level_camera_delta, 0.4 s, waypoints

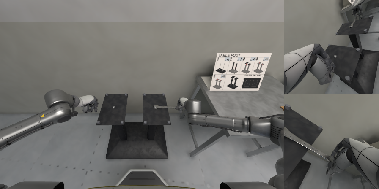R 292 696 476, -1 100 5, 11 -5 99, 8, tips 17 34 122, 19 68 123, 7 48 68, -11 47 60. L -299 565 371, 0 100 0, -57 0 -82, 0, tips 22 -47 87, 19 -51 134, 6 -47 80, -11 -43 72. Base. Head 0 48. Camera 1403, 0 74 67, 100 0 0

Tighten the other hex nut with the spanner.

R476498417500554500492t502519493i502482491m500500500r500500500 L500500500t500500500i499500500m500500501r500501501 B500500500 E499500
